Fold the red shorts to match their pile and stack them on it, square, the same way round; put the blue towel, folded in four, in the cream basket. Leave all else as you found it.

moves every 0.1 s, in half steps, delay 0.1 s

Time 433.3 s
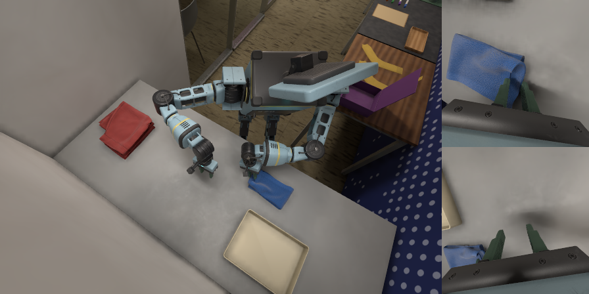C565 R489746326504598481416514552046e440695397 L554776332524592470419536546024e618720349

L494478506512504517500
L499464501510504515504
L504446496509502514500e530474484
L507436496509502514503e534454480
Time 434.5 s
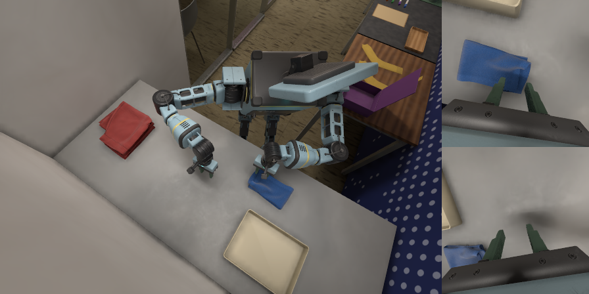C565 R489746326504598481416514552046e440695397 L562753327497599485416505553042e638711342

L548480471504500507500
L551482468506500508503
L556484465506502506500
L560486464506502506503
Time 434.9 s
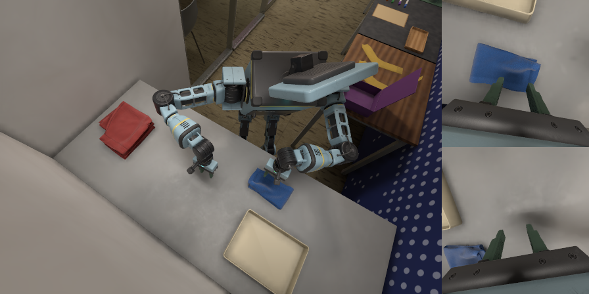C565 R489746326504598481416514552046e440695397 L573748321491599489416499554048e649711342

L559488462504502507500
L556492465504500507500
L551496468504500504500e545496508
L545498474503500503503
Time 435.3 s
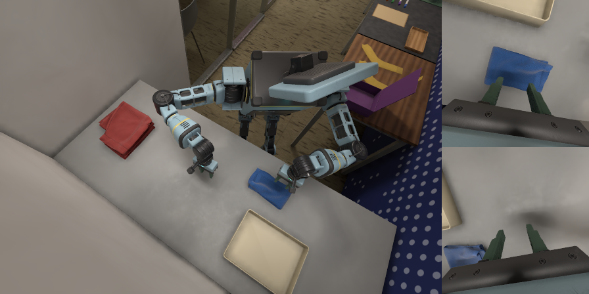C565 R489746326504598481416514552046e440695397 L585746314486599492417493555051e661711343

L536498477500500503500
L529498481503500503500
L521498487
L514500491
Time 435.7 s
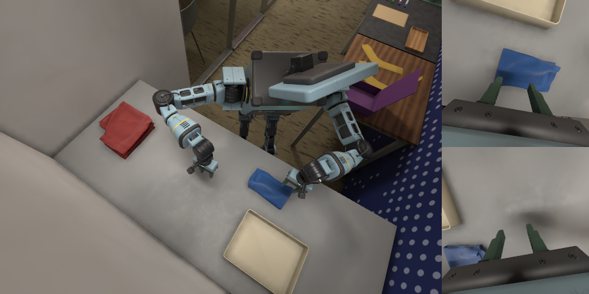C565 R489746326504598481416514552046e440695397 L593746309484599494417490555054e667711345

hold
L501500499499500501500
L500500500
hold
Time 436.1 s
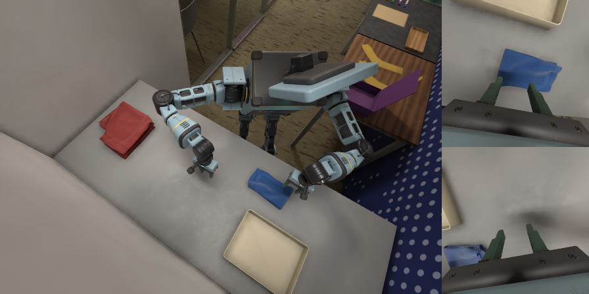C565 R489746326504598481416514552046e440695397 L594746308484598494417490555054e669711345

L500500500500500500503
L501506499
L504512496501502501500
L507524490503504503500
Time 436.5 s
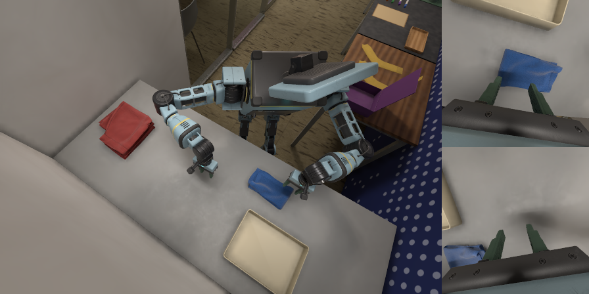C565 R489746326504598481416514552046e440695397 L594747308484598494417490555057e669711345

L510532487503504506500
L511542486503506508500
L513548484504506510500
L510552487504506510500
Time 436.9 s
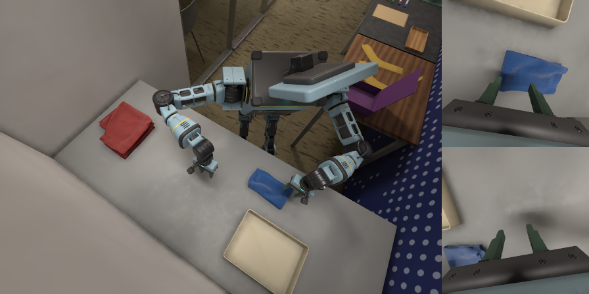C565 R489746326504598481416514552046e440695397 L596754305479598497420484558057e671715347

L507550490503506508500
L506550491503506508500
L504552496503506508500
L501552499502504507500
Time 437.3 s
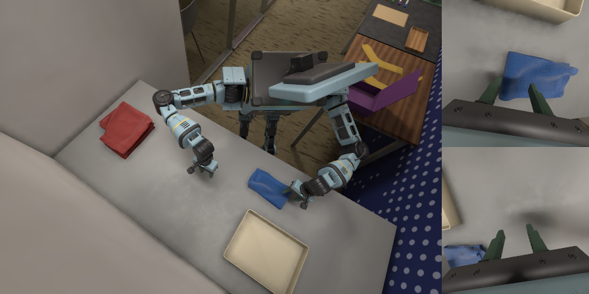C565 R489746326504598481416514552046e440695397 L598765303472596501424477561057e673722349

L500552497501502504500e502520507
L501548499501502501500
L500540500
L499530501
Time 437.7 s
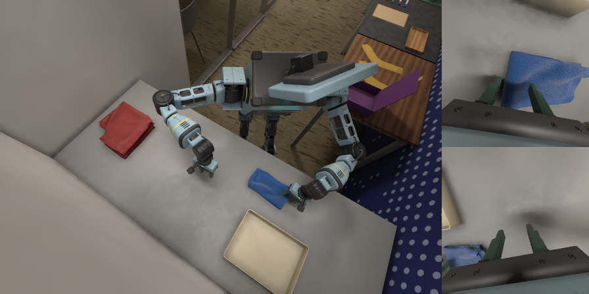C565 R489746326504598481416514552046e440696397 L598776303470595502426475562057e673727351

L500518500
L500508500
hold
hold
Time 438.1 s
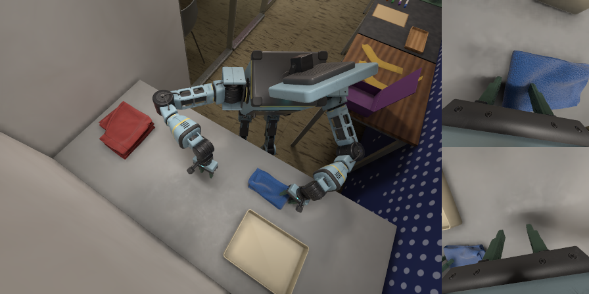C565 R489746326504598481416514552046e440696397 L598779303470595502426475562057e673729352

hold
L500502500
L499504499
L497506500
L497506500
L499506501
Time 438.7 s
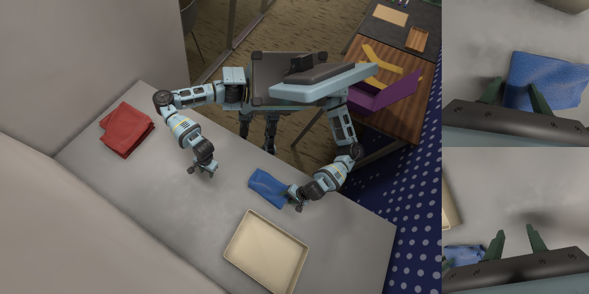C565 R489746326504598481416514552046e440696397 L598780303470595502426475562057e672730352

L497506500
L497508500
L497508500
L499506501500500500495
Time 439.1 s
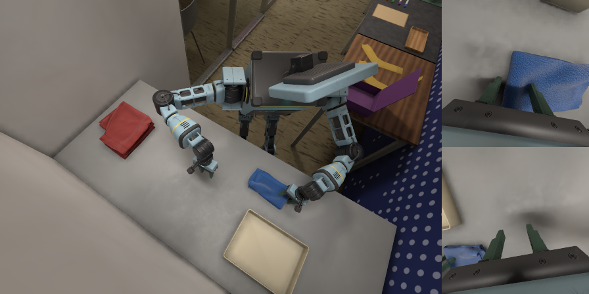C565 R489746326504598481416514552046e440696397 L597781303470595502426475562057e672730352

L497504503
L494504503
L494502503500500500495
L493502504
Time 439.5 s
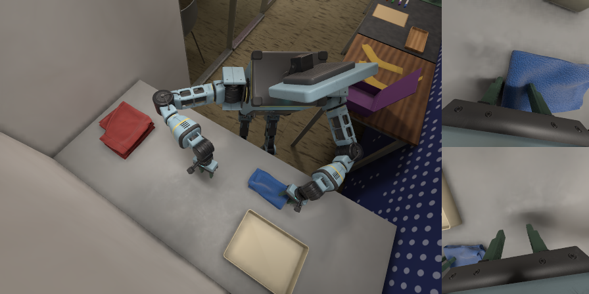C565 R489746326504598481416514552046e440696397 L597782303470595502426475562052e672730352

L496500504500500500495
L496502504
L494502503500500500495
L493502504
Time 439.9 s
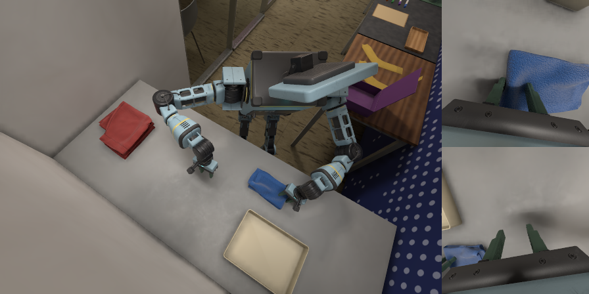C565 R489746326504598481416514552046e440696397 L596782304470595502426475562042e671731352

L494504503500500500495
L494504503
L497504503500500500495
L496504504
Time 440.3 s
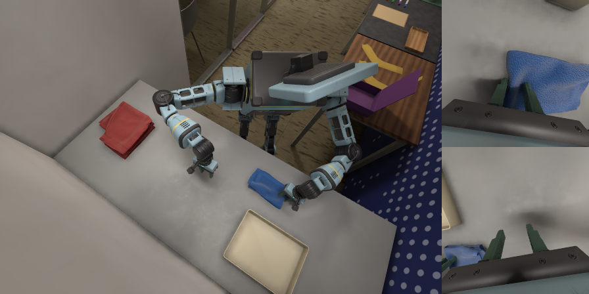C565 R489746326504598481416514552046e440696397 L595782305470595502426475562032e671731352

L496504504500500500495
L493504504
L492504506500500500495
L493504507
